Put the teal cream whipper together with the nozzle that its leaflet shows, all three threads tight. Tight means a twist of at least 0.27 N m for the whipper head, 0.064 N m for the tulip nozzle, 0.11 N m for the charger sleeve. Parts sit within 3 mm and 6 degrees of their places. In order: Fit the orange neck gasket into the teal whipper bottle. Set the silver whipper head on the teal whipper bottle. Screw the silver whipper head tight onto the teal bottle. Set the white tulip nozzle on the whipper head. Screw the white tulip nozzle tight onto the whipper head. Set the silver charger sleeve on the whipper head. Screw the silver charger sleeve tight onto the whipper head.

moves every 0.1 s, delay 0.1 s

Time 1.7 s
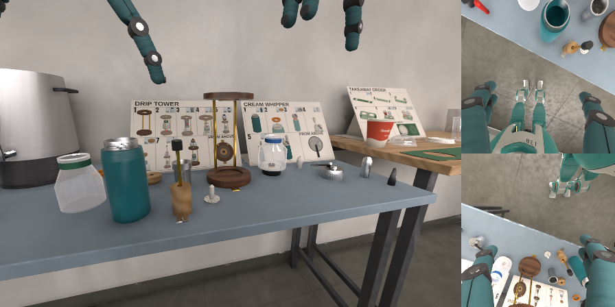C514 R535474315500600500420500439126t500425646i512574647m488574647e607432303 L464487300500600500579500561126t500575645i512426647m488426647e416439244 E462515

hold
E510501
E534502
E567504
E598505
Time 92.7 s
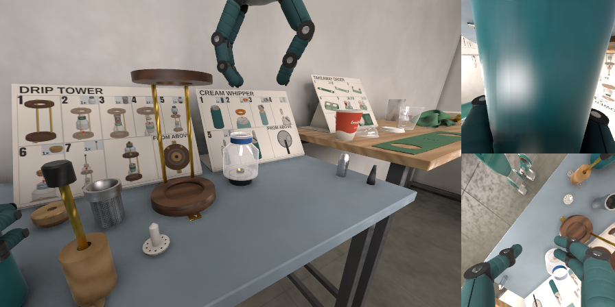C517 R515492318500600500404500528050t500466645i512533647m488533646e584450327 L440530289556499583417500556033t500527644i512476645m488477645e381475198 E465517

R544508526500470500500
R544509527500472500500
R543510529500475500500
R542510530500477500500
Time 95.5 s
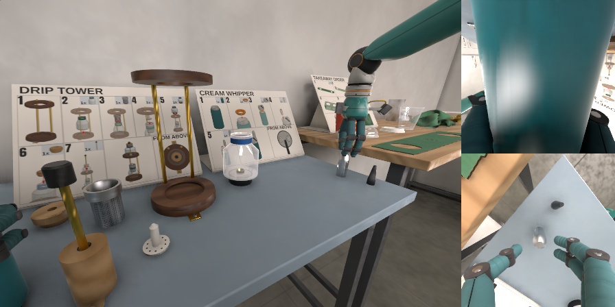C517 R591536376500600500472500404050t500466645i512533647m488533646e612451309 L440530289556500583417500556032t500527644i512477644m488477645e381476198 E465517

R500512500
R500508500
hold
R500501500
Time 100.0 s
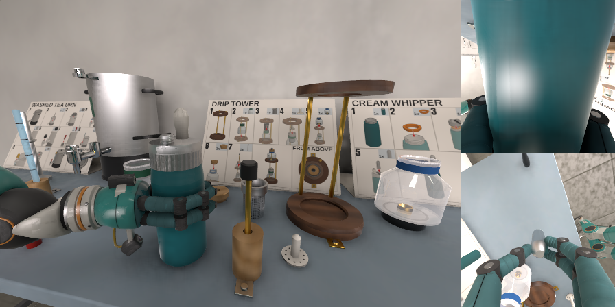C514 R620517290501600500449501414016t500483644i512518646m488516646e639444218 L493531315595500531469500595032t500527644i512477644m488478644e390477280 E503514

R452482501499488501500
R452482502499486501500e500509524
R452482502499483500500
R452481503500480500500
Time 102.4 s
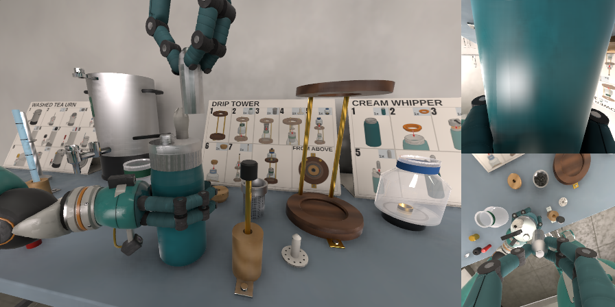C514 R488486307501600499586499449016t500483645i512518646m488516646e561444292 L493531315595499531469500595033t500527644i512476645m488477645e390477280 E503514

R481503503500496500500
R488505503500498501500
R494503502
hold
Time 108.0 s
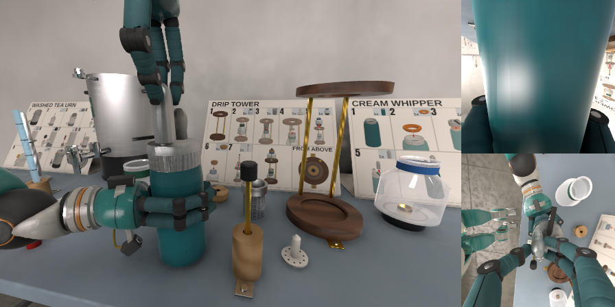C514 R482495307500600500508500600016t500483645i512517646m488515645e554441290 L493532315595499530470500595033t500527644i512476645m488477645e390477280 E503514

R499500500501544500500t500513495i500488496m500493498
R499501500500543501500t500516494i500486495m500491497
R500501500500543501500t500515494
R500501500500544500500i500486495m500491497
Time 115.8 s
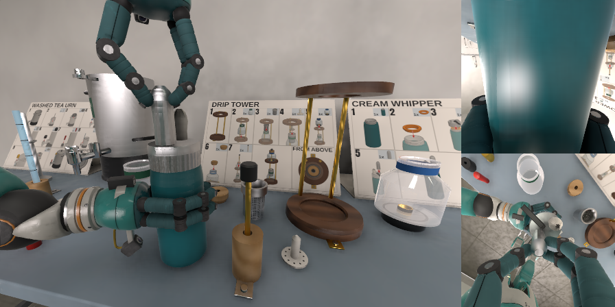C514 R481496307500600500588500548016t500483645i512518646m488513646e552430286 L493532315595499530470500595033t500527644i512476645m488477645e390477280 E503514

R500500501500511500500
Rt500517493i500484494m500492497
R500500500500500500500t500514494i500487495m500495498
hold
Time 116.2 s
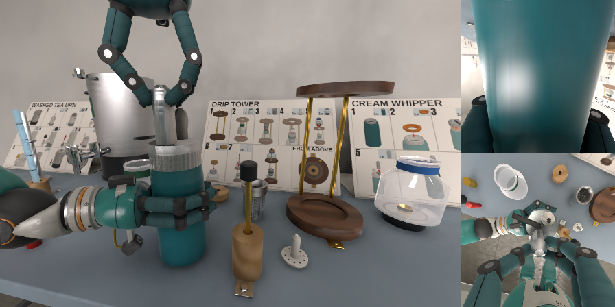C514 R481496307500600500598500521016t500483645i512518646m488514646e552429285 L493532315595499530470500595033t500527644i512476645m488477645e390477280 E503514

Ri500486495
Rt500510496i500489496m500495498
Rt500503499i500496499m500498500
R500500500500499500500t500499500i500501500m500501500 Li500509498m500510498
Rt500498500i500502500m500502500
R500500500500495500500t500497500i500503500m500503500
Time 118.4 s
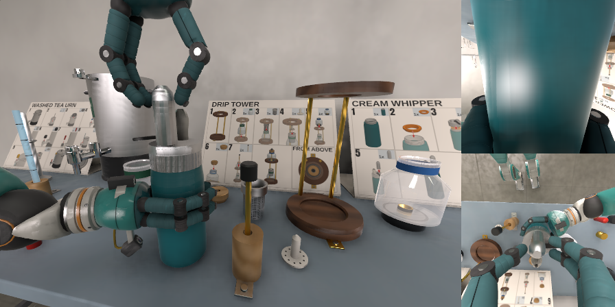C514 R481496307500600500400500501033t500474645i512525647m488525647e554444291 L493532315595499530470500595032t500527644i512478644m488478644e390477280 E503514

R499500500499444499500
R500500500499444499500
R500501500500445500500e499507502
R499500500500445500500
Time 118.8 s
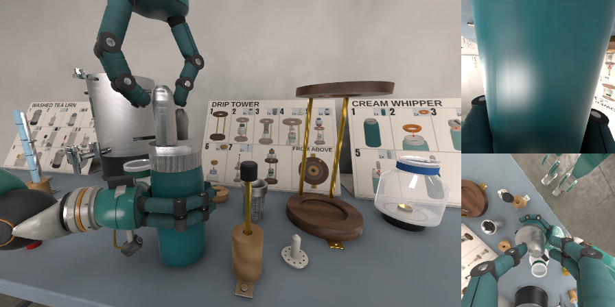C514 R481496307500600500434500425033t500474645i512525647m488525647e553447292 L493532315595499530470500595032t500527644i512478644m488478644e390477280 E503514

R500500500499444500500e499504501
R500500500499448500500
R500500500500468500500
R500500500500489500500
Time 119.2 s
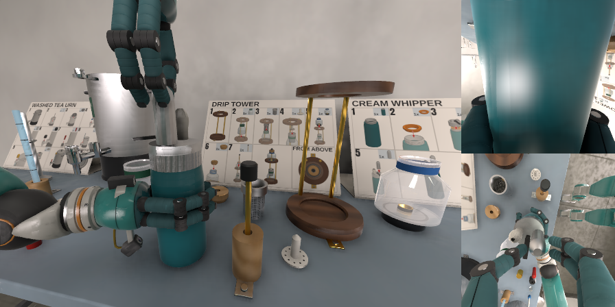C514 R481496307500600500510500400033t500474645i512525647m488525647e553450293 L493532315595499530470500595032t500527644i512478644m488478644e390477280 E503514

R500500500
hold
Rt500503501i500495500m500495500
Rt500511501i500488500m500487500
R500500500500501500500t500512500i500488500
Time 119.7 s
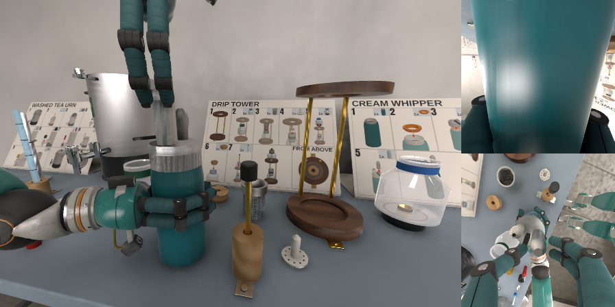C514 R481496307500600500519500402032t500475645i512524647m488524647e553450293 L493532315595499531469500595032t500527644i512478644m488478644e390477280 E503514

Rt500504499i500496499m500496499 Li500507499m500509499
R500500500500502500500t500510495i500492496m500495497
Rt500517491i500486493m500490494
R500500499500505500500t500520491i500484493m500488495
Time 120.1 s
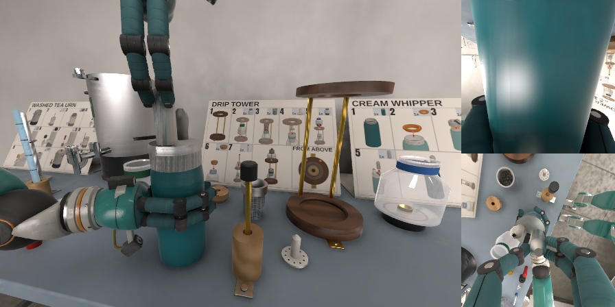C514 R481496307500600500517500402019t500481646i512518647m488515646e553450293 L493532315595499531469500595032t500527644i512477644m488477645e390477280 E503514

R500500499501524500500i500483493
R500499500501544500500t500520491i500482493e502492498
R500500500500553500500
R500500500500555500500
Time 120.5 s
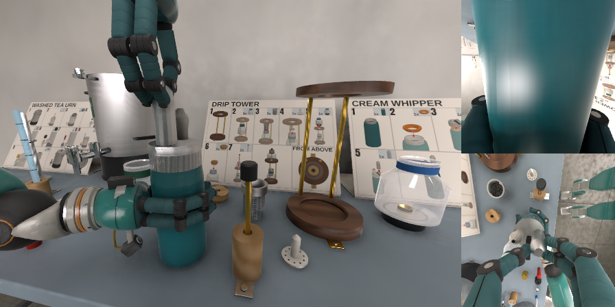C514 R481496307500600500482500402016t500482645i512518646m488512645e553449293 L493532315595499531469499595032t500527644i512477644m488477645e390477280 E503514

R500500500500555500500
R500500499501555500500e502493498
R500500499501555500500
R500500499500555501500
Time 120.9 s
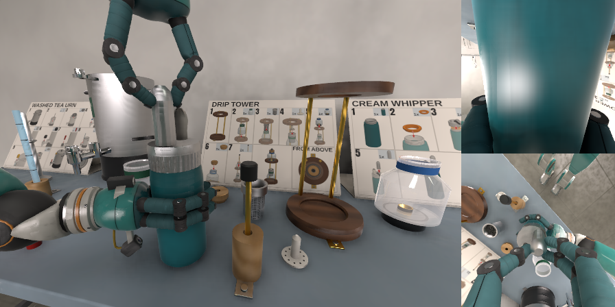C514 R481496307500600500415500448016t500482645i512518646m488512645e553446292 L493532315595499531469499595032t500527644i512477644m488477645e390477279 E503514

R501500499500555501500e502491498
R500500499500555500500
R500500499500555500500
R499500499501555500500
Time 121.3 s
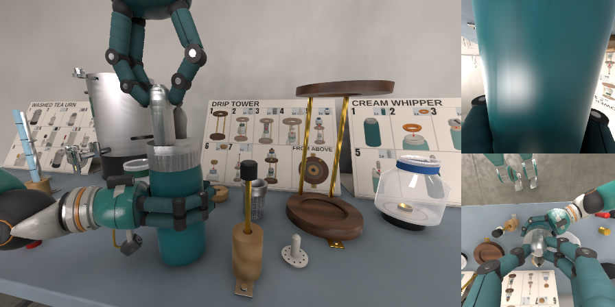C514 R482496307500600500404500529016t500482645i512518646m488512645e554443291 L493531315595499531469499595032t500527644i512477644m488477645e390477280 E503514

R500500499501555500500e501489496
R499500498500555501500
R499500499500555501500
R499500499501555500500e499490496
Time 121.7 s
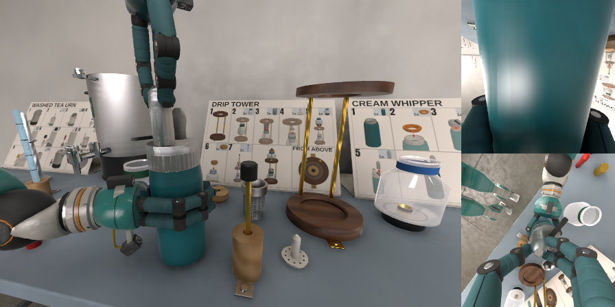C514 R482496307500600500458500591016t500483645i512518646m488513645e554439290 L493532315595499531469499595032t500527644i512477644m488477645e390477280 E503514

R499500500501555500500
R499500500500552500500i500481492m500491497e500489495
R500500500500539500500
R500500500500525500500
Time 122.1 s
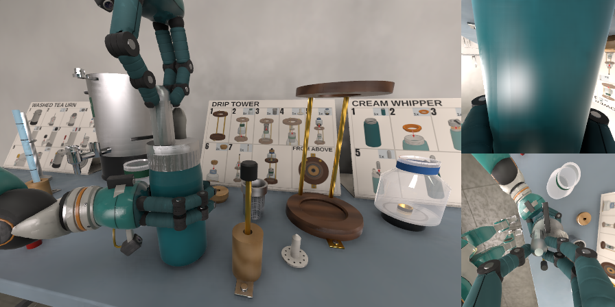C514 R481496307500600500537500593016t500483645i512518646m488513645e553435288 L493531315595499530470500595032t500527644i512477644m488477645e390477280 E503514

R499500500500518501500
R499500500501516501500
R500500500501516500500
R500500500500517500500
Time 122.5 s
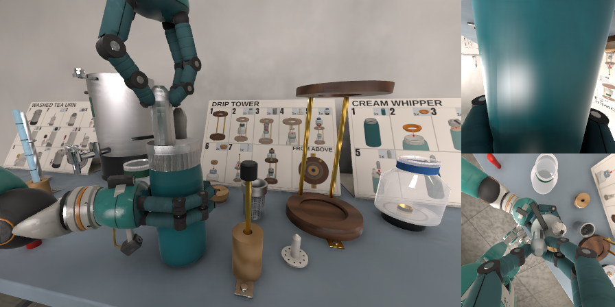C514 R481496307500600500565500576016t500483645i512518646m488513645e553433287 L493531315595499530470500595032t500527644i512477644m488477645e390477280 E503514

R499500501500517500500
R499500501500516500500
R499500500500516500500e497494497
R500500500500517500500
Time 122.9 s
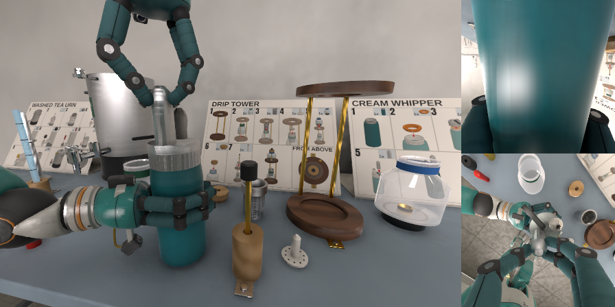C514 R481496307500600500582500557015t500483645i512518646m488513645e553432287 L493532315595499530470500595032t500527644i512477644m488477645e390477280 E503514

R500500500500517500500
R500500500500516500500
R500500501500512500500
R500500501500508500500
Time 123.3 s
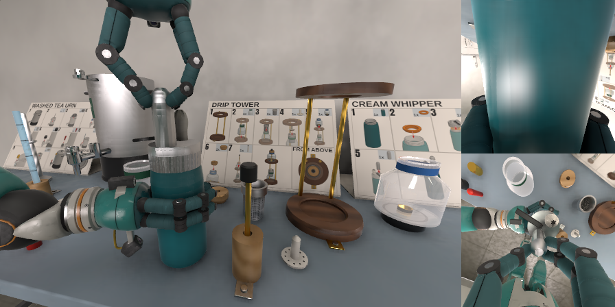C514 R481496307500600500594500535015t500483645i512518646m488513645e552430286 L493532315595499530470500595032t500527644i512477644m488477645e390477280 E503514

R500500500500498500500 L500500500500500500500
hold
hold
Ri500480492m500492498 Li500506500
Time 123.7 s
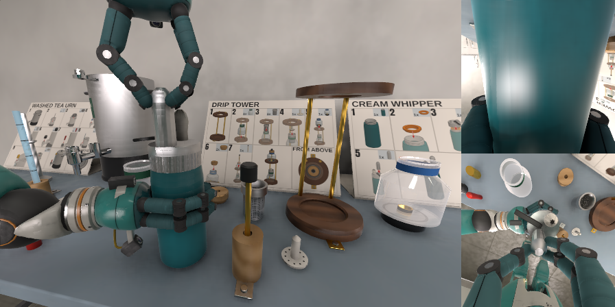C514 R481496307500600500594500533015t500483645i512518646m488513645e552431286 L493532315596500529471500596032t500527644i512477644m488477645e390477280 E503514

hold
Rt500514494i500486494m500494498 Lt500483494i500505500m500507499
Rt500504499i500496499m500498499 Lt500495499i500502500m500502500
Rt500499500i500501500m500501500 Lt500501500i500500499m500499500
Rt500498500i500502500m500502500 Lt500501500i500498499m500497500
Rt500497500i500503500m500503500 Lt500501500i500497500m500497500
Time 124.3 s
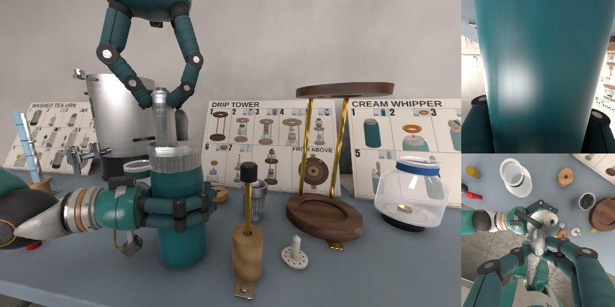C514 R481496307500600500594500533018t500482645i512519647m488514646e552430286 L493532315596499529471500596037t500530644i512476645m488476645e390477280 E503514

Rt500496500i500504500m500505500 Lt500502499i500495500m500495500
Rt500487500i500513499m500517500 Lt500512500i500484502m500483501
Rt500485500i500514500m500523500 Lt500524501i500472502m500471501
Ri500511500m500516501 Lt500529500i500469501m500467500
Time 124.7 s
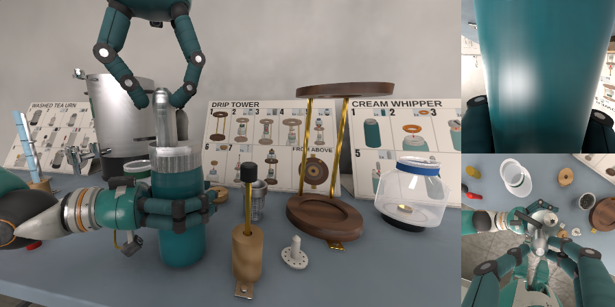C514 R481496307500600500594500533030t500476645i512525647m488520646e552430286 L493532315596499530470500596049t500535644i512469645m488469645e390477280 E503514

Lt500522500i500477500m500477500
Rm500501500 Lt500511500i500488500m500490500
Rt500499500 Li500496500
hold
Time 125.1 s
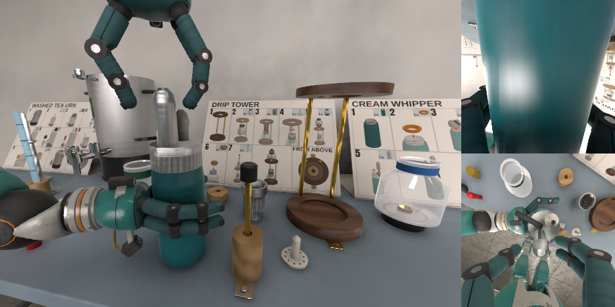C514 R481496307500600500594500533054t500464645i512535647m488536647e552430286 L493532315595499530470500595108t500564645i512439646m488438646e390477280 E503514

Lt500499500
hold
hold
R500499500 L499500500
R500494500 L494500498
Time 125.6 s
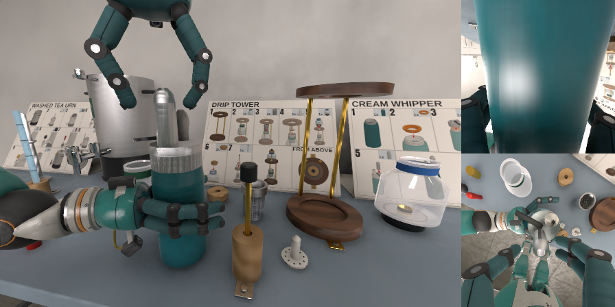C514 R481496307500600500594500533054t500464645i512535647m488535646e552430286 L493532315595499530470500595108t500563645i512438647m488438646e390477280 E503514

R500487499 L488499496
R500479499 L481499494
R500474499 L477499493
R499474495 L474498492
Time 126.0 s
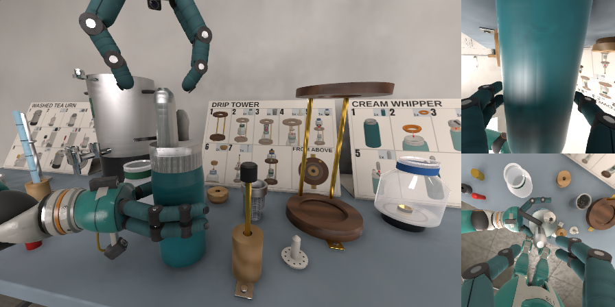C514 R481489307500600500594500533054t500464645i512535647m488535646e552428285 L486532313595500530470500595108t500563645i512438647m488438646e387475277 E503514

R498475490 L472497491e487488487
R497476487 L466494490e485485483
R497478486 L463492489e483485478
R498483488 L468493490e486486481
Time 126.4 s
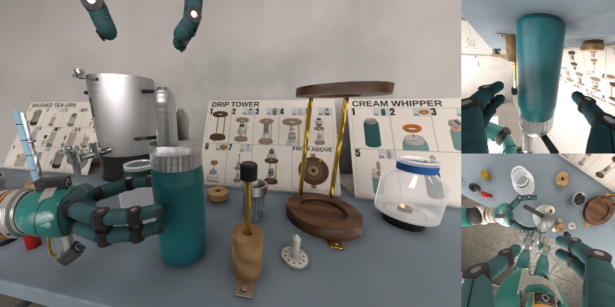C514 R480478302500600500595500533054t500464645i512535647m488535646e552423282 L473530308595500530470500595108t500563645i512438647m488438647e381470270 E503514

R498489492 L478496493
R500495497 L490498497
L497498500
hold
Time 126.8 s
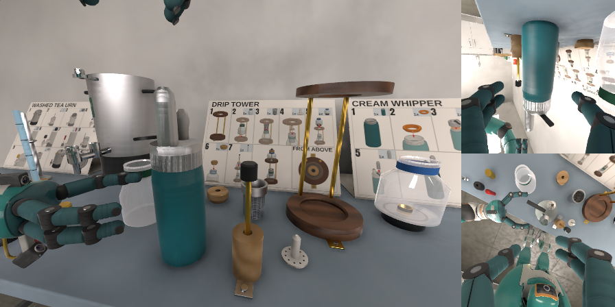C514 R480474299500600500594500533054t500464645i512535647m488535646e551420280 L465528306596500530470500596108t500563645i512438647m488438647e376466264 E503514

hold
hold
hold
hold
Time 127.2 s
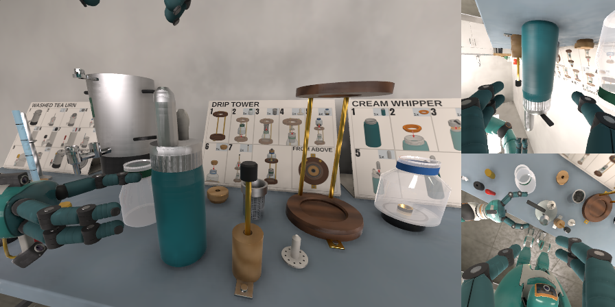C514 R480474299500600500594500533054t500464645i512535647m488535646e551420280 L465528306596499529471500596108t500563645i512438647m488438647e376466264 E503514

hold
hold
hold
hold
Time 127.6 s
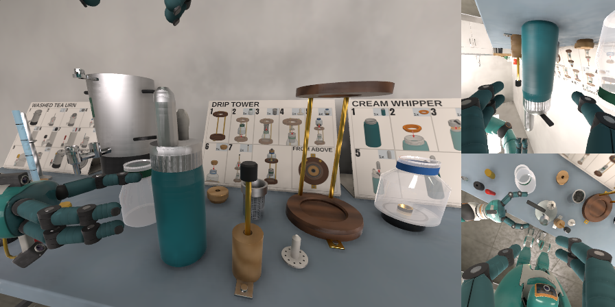C514 R480474299500600500595500533054t500464645i512535647m488535646e551420280 L465528306596499530470500596108t500563645i512438647m488438647e376466264 E503514

done
